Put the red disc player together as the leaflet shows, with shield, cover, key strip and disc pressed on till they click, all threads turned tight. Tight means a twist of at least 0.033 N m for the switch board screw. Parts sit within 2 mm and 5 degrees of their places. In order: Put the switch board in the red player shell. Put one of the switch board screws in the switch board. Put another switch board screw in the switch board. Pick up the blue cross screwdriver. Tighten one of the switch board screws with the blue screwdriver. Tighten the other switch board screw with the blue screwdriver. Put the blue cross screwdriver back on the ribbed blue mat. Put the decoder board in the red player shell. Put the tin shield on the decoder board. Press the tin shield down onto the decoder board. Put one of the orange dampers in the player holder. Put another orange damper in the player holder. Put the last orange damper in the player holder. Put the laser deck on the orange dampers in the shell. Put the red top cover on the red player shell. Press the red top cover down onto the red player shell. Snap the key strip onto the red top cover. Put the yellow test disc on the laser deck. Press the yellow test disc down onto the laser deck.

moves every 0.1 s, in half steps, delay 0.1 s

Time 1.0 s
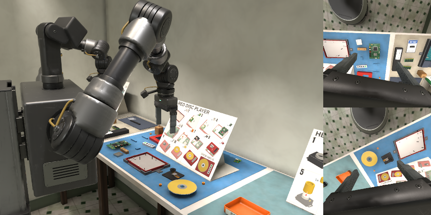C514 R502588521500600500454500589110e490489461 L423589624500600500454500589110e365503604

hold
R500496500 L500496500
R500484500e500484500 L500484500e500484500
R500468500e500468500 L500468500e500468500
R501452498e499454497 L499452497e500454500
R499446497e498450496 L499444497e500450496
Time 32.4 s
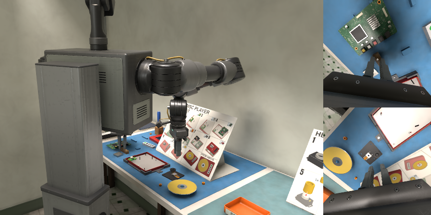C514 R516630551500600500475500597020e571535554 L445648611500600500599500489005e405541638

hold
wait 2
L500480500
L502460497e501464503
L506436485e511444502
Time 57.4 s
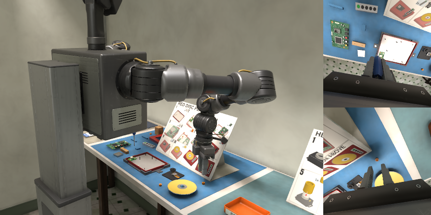C514 R542640526500600500521500402024e580542488 L462617587500600500563500422019e447521639

R504540500 L485530427499502502500e638408381
R501530498 L489536459e600434398
R501514498 L495536485500500500500e544500460
R499502502 L497530501e504538505
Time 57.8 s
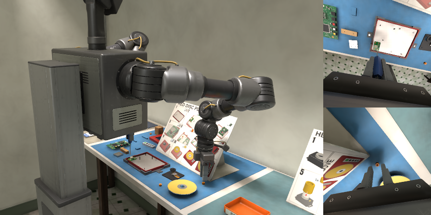C514 R543646525499600500515500401024e580546488 L460624576500600500562501422019e467512621

hold
hold
hold
hold
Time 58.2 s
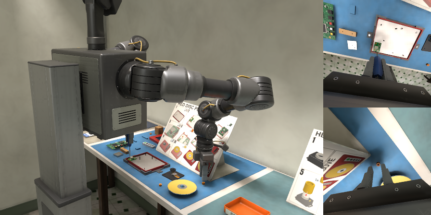C514 R543646526500600500515500401024e580546488 L459626577500600500562500422019e466515623

L501500498
hold
hold
hold
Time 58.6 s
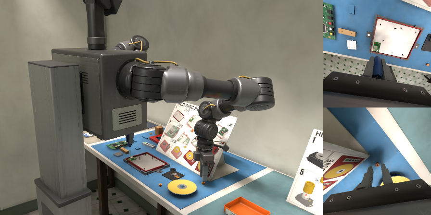C514 R543646526500600500515500401024e580546488 L459626577500600500562500422019e466515623

R498500499
hold
hold
R499500502
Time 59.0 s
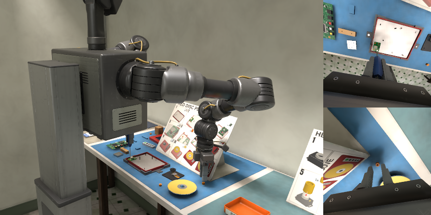C514 R543646526500600500515500401024e580546488 L459626577500600500562500422019e466515623

hold
hold
hold
L500504500
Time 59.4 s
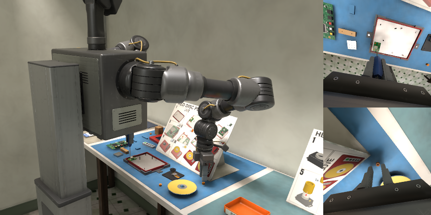C514 R543646526500600500515500401024e580546488 L459626577500600500562500422019e466515623

L500506500e496518507
L500508500e493526512
L501508498e492526514
L500508500e495522509
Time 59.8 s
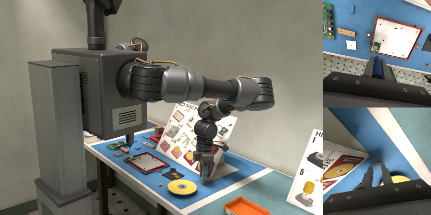C514 R543646526500600500515500401024e580546488 L459627577500600500562500422019e465518624

L500506500e491522511
L500500500e500500500
hold
hold
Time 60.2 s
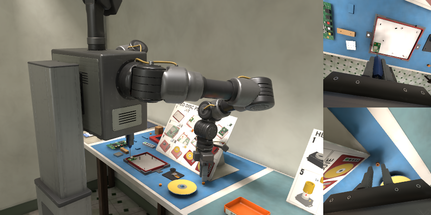C514 R543646526500600500515500401024e580546488 L460628577500600500562500422019e465520625

hold
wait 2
L498500499500508500500
L500500500500546500500e487526515
L500502500500588500500
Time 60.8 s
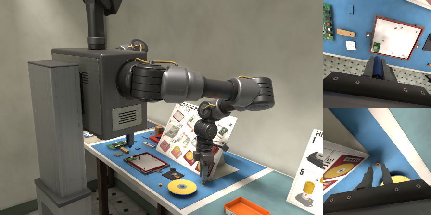C514 R543646526500600500515500401024e580546488 L460628577500600500553500415019e464521626

L499502502500614500500
L500502500500622500500
L500502500502624501500
L500502500502624501500e499514502
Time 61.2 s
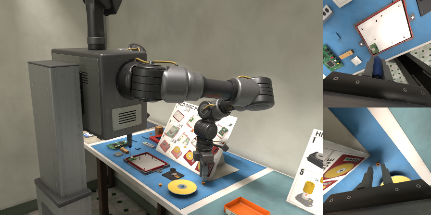C514 R543646526500600500515500401024e580546488 L460628577500600500477500403019e462526628

L498502499500624500500
L498502499499622502500e494512506
L497502501499624502500
L497502501499624502500e494512506
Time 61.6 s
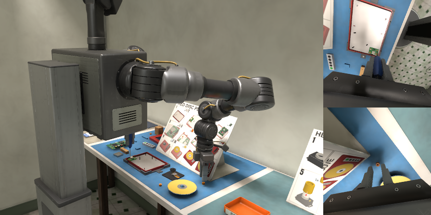C514 R543646526500600500515500401024e580546488 L460628577500600500412500452019e461528629

L497502501500624500500
L497502501500622500500
L497502501501622503500e495512504
L499502502501622503500
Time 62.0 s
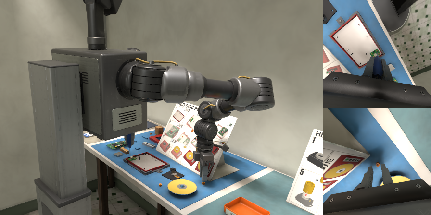C514 R543646526500600500515500401024e580546488 L459628577501600500405501533019e459531631

Re500502500 L500502500502624501500e497508501
L497502501500616500500
L497496501500578500500
L499490502
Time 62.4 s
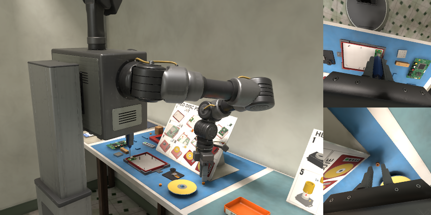C514 R543646526500600500515500401024e580546488 L459628577501600500451501587019e458532632

L500490500501496503500
L501494498502474501500
L501498498500438500500e508486493
L500498500500402500500
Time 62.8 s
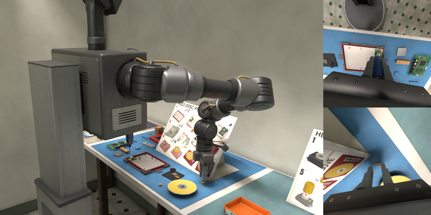C514 R543646526500600500515500401024e580546488 L459626577500600500438500579019e459530631

L500498500500380500500
L500500500500376500500
L501500498500374500500e505490496
L501500498498374499500
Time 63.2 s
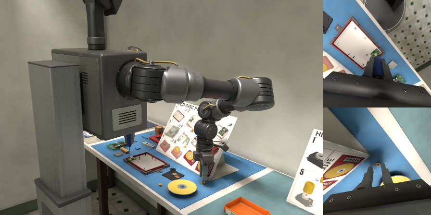C514 R543646526500600500515500401024e580546488 L459626577500600500402500519019e460528630

L500500500501374498500e509480492
L500500500501374498500
L500498500500372500500
L501498498500374500500
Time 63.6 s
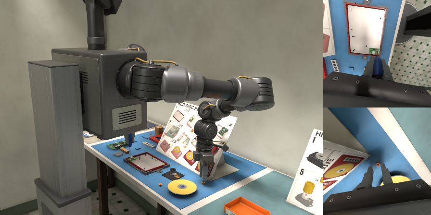C514 R543646526500600500515500401024e580546488 L460626577500600500429500430019e462525629

L499500502500374500500e507484492
L499500502500374500500
L500500500500374500500
L500500500500374500500
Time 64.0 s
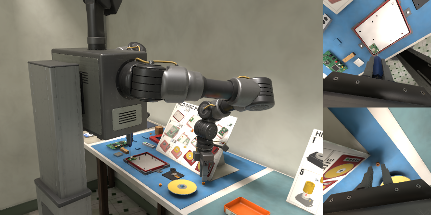C514 R543646526500600500515500401024e580546488 L460626577500600500495500400019e462523628

L500500500500374500500e507484492
L500498500500374500500
L500498500500374500500
L500500500500374500500
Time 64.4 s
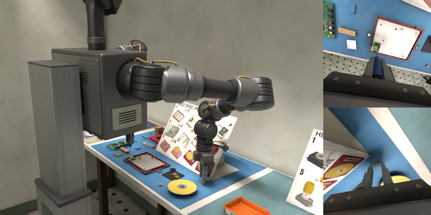C514 R543646526500600500515500401024e580546488 L460626577500600500579500438019e464520626

L500500500500374500500e494508506
L500500500500374500500
L497502501500372500500
L497502501500380500500
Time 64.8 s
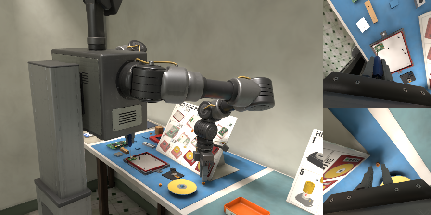C514 R543646526500600500515500401024e580546488 L459626577500600500598500519019e463521627

L498506499500420500500
L501510498
hold
L500504500500500500500
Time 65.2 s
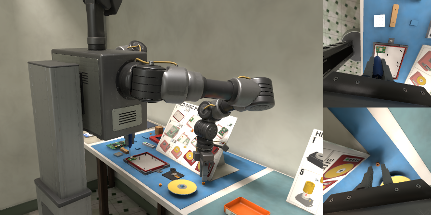C514 R543646526500600500515500401024e580546488 L459628577500600500585500552019e463522627

hold
hold
L499502502500548500500e500502500
L500502500500596500500
L500502500500626500500
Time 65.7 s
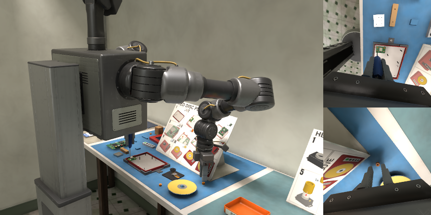C514 R543646526500600500515500401024e580546488 L459628577500600500594500535019e463522627

L500502500500628500500
L500502500500630500500e494516506
L500502500500628500500
L500502500500630500500e499510502
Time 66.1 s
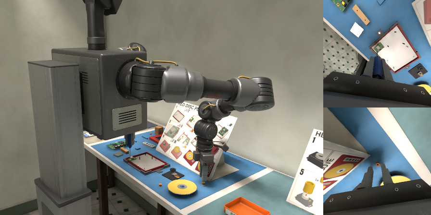C514 R543646526500600500515500401024e580546488 L459628577500600500588500452019e462525628

L500502500500630500500
L500502500500630500500
L500502500500628500500
L498502499500628500500e494512506
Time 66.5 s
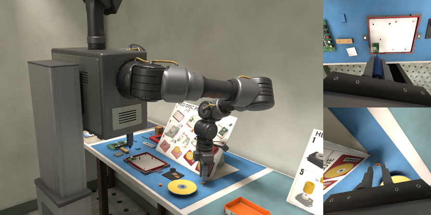C514 R543646526500600500515500401024e580546488 L460628577500600500519501402019e462527629

L498502499500628500500
L498502499500628500500
L498502499499628502500e494514506
L498502499499630502500
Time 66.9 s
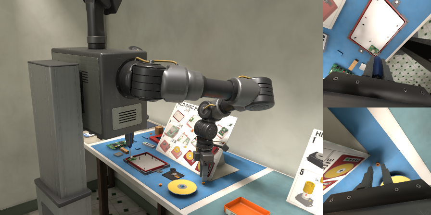C514 R543646526500600500515500401024e579546488 L459628577500600501447501415019e461529629

L498502499499630502500
Re499500502 L498502499499628502500e491514508
L498502499499628502500
L497502501499628502500
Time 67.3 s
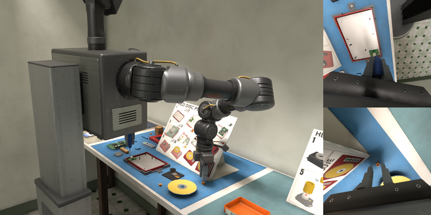C514 R543646526500600500515500401024e580546488 L459628577500600500400500497019e460531631

L497502501499628502500e491512508
L497502501499628502500
L497502501500620500500
L497496501500582500500
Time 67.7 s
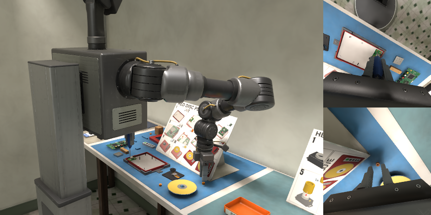C514 R543646526500600500515500401024e580546488 L459628577501600500425501567019e458533632

L498490499
L500490500501498503500
L501494498502474501500
L500498500500436500500e505486496
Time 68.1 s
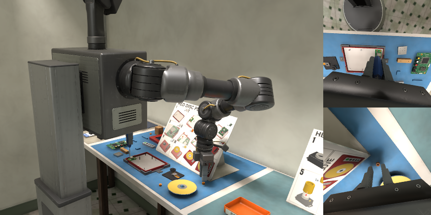C514 R543646526500600500515500401024e580546488 L459627577500600500451500587019e458533632

L500498500500400500500
L500500500500380500500
L501500498500374500500
L500500500500374500500e508486493
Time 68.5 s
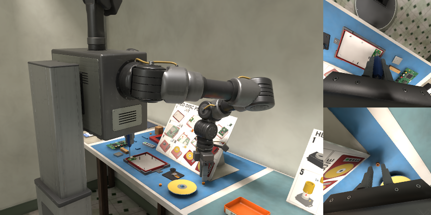C514 R543646526500600500515500401024e580546488 L459627577500600500408500538019e459531631

L500498500500376500500
L500498500500374500500
L501500498501374498500e506488494
L500500500501374498500
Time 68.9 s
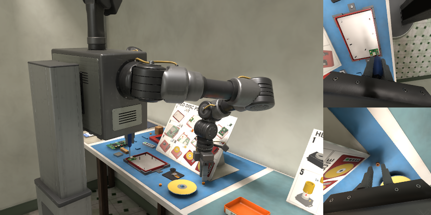C514 R543646526500600500515500401024e580546488 L459626577500600500406500466019e460529630

L500500500501374498500e509484492
L500500500500372500500
L500500500500374500500
L500500500500376500500e506486494
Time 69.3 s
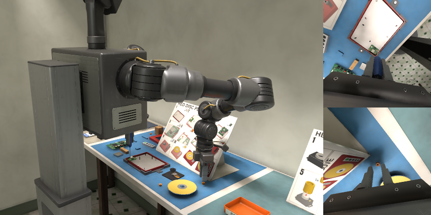C514 R543646526500600500515500401024e579546488 L459626577500600500474500403019e462526629

L500500500500374500500
L502498501500374500500
L500498500500372500500e502488497
L499500502500374500500
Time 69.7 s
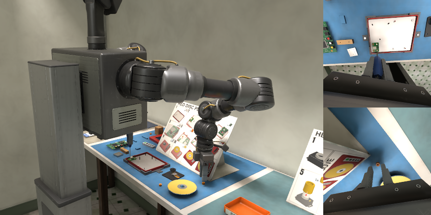C514 R543646526500600500515500401024e580546488 L460626577500600500556500417019e462523628

L497500501500374500500e508482491
L500500500500374500500
L500500500500374500500
L500502500500374500500
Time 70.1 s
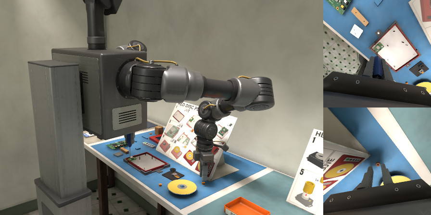C514 R543646526500600500515500401024e580546488 L459627577500600500599500488019e463521627

L500502500500382500500e494512506
L500506500500422500500
L498510499500464500500
hold
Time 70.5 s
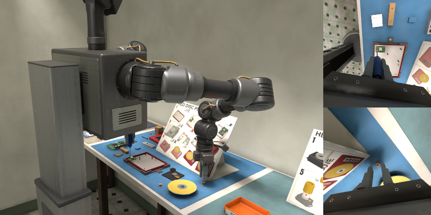C514 R543646526500600500515500401024e580546488 L459627577500600500586500551019e463523627

hold
hold
hold
L499502502500548500500
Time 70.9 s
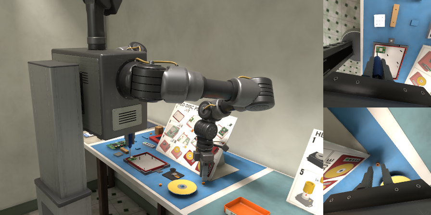C514 R543646526500600500515500401024e580546488 L459628577500600500585500552019e463523627

L500504500500598500500
L500504500500626500500
L500504500500630500500e498516503
L500504500500630500500
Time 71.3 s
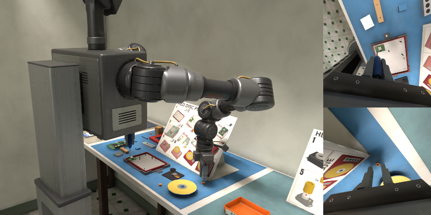C514 R543646526500600500515500401024e580546488 L459628577500600500600500504019e462525628

L500504500500630500500
L500504500500632500500
L500504500500630500500e495512504
L500504500500630500500
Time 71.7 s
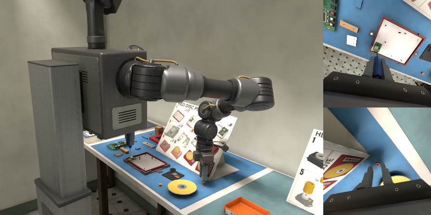C514 R543646526500600500515500401024e580546488 L459628577500600500559500419019e461528629

L500504500500630500500
L498504499500630500500
L498504499499630502500e494516506
L498504499499632502500
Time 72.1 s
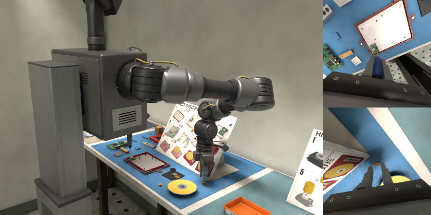C514 R543646526500600500515500401024e580546488 L459628577500600501477501403019e460530630

L498504499499630502500
L498504499499632502500e493514505
L498504499499632502500
L498504499499630502500
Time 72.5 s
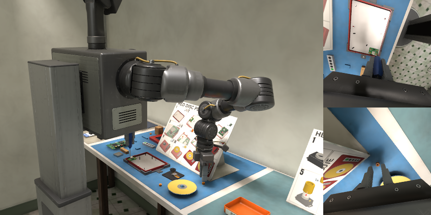C514 R543646526500600500515500401024e580546488 L460628577500600501411500455019e460532631

L497504501499630502500e492514507
L497504501499630502500
L497504501499632502500e495506504
L497504501500630500500e503492499
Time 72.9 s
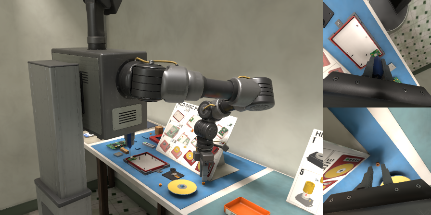C514 R543646526500600500515500401024e580546488 L459628577500600500408500540019e458534632

L497502501499622502500
L497496501501580503500
L498492499
L498490499500498500500
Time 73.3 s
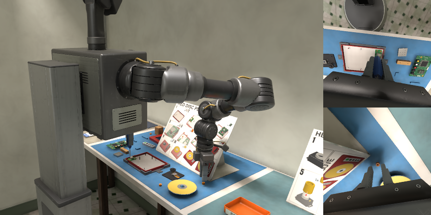C514 R543646526500600500515500401024e580546488 L459628577500600500453500588019e459532632

L500494500500476500500e504486498
L500498500500438500500
L500500500500402500500
L501500498500380500500e506488494
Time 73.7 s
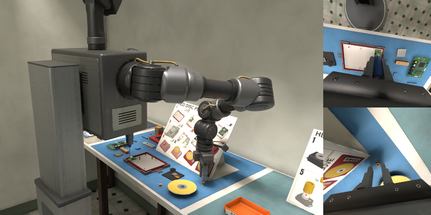C514 R543646526500600500515500401024e580546488 L459627577500600500431500573019e459530631

L501498498500374500500
L500498500501374498500
L500500500501374498500
L500500500500374500500
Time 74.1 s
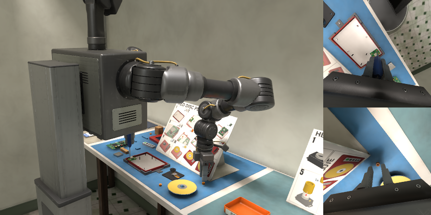C514 R543646526500600500515500401024e580546488 L459627577500600500400500497019e460528630

L500500500500376500500
L500500500500374500500
L500500500501374498500
L500498500500374500500e507486492
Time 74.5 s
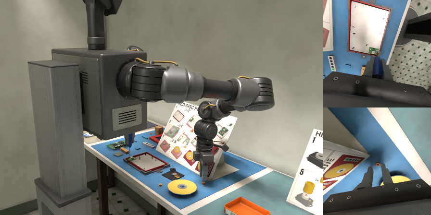C514 R543646526500600500515500401024e580546488 L459627577500600500436500423019e461527630

L500498500500374500500
L500500500500374500500
L500500500500374500500e507484492
L500500500500372500500
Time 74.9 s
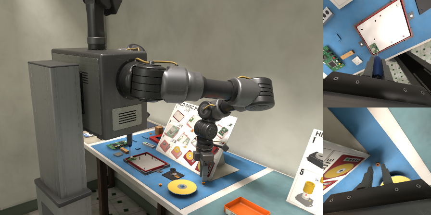C514 R543646526500600500515500401024e580546488 L459627577500600500516500401019e462525628

L500500500500374500500
L500500500500376500500
L499500502500374500500e503486495
L499500502500374500500
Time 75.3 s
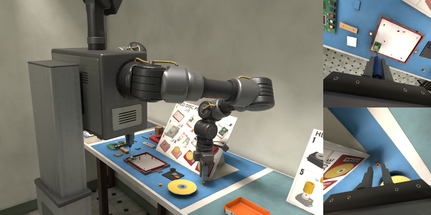C514 R543646526500600500515500401024e580546488 L459627577500600500585500447019e463522628

L500500500500374500500
L500500500500376500500
L500502500500382500500
L500506500500420500500
